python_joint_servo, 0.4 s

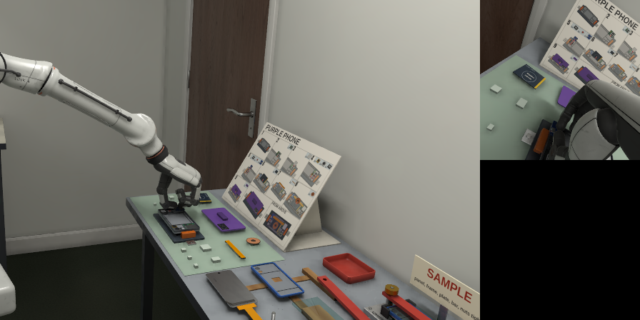R joints 9 9 110 -9 27 3, 664 -67 811, 1 8 -100, 96 -27 -1, 0, tips 25 53 155, 27 76 157, 9 62 105, -14 57 94, -30 55 85. Torso joints 308. Base. Camera -102 -1286 1395, 61 75 -28, 79 -61 8
arm.servo_j([0.152, 0.164, 1.925, -0.149, 0.480, 0.044])
arm.gripper.move(0.000)
arm.move_thumb(0.025, 0.053, 0.155)
arm.move_index(0.027, 0.076, 0.157)
arm.move_middle(0.009, 0.062, 0.105)
arm.move_ring(-0.014, 0.057, 0.094)
arm.move_little(-0.030, 0.055, 0.085)
torso.move(0.308)
base.move(0.000, 0.000, 0.000)

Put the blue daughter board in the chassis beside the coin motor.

arm.servo_j([0.158, 0.155, 1.920, -0.144, 0.495, 0.027])
arm.move_thumb(0.025, 0.057, 0.153)
arm.move_index(0.027, 0.071, 0.155)
arm.move_middle(0.009, 0.061, 0.102)
arm.move_ring(-0.014, 0.057, 0.091)
arm.move_little(-0.030, 0.055, 0.082)
